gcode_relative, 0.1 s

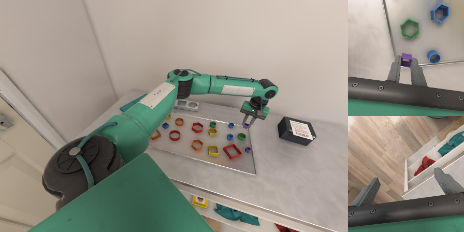R 430 -446 264, 0 0 -100, 0 100 0, 110. L 729 164 63, 0 0 -100, -23 97 0, 19. Base. Head 48 41. Camera 112 60 547, 50 56 -65, 74 -67 0

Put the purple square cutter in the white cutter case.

T2 G91 G1 X-4.2 Y22.9 Z2.3 A0.0 B-0.1 C1.2 S15.2
